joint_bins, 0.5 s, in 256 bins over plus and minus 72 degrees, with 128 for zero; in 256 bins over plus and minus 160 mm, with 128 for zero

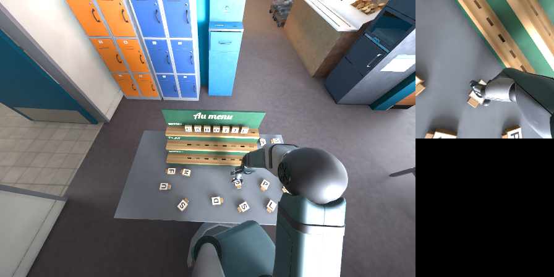R joints -67 46 112 22 -10, 207 370 29, -14 -59 -80, 18 78 -61, 0, tips 54 58 112, 21 42 64, 5 43 113. Torso joints 710. Base. Head 70 58. Camera -36 238 828, 18 50 -84, 94 -34 0

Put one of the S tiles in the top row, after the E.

128 128 128 128 128 0 123 131 127 128 128 128 127 133 132 128 128 128 128 128 128
